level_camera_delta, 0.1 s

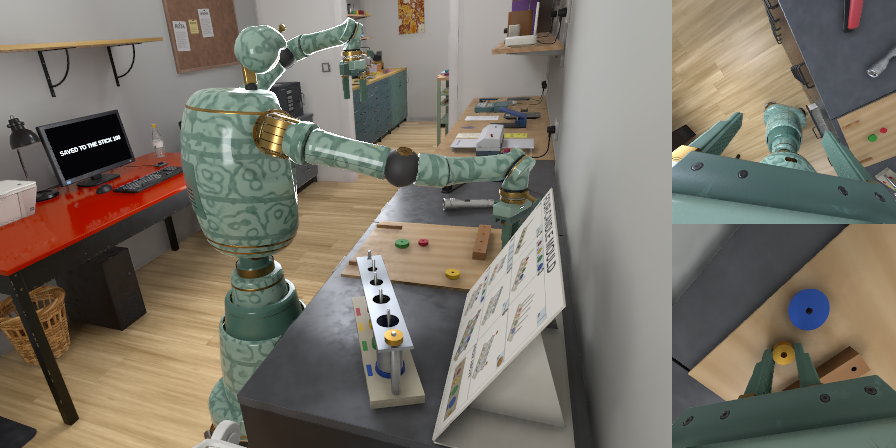R 414 541 1075, -1 100 -2, -75 -2 -66, 28. L 50 201 1636, 0 100 0, 44 0 -90, 110. Base. Camera 569, -3 38 92, 100 8 0

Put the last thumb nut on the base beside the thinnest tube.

R498482499501499499472 L500500500 B500500500
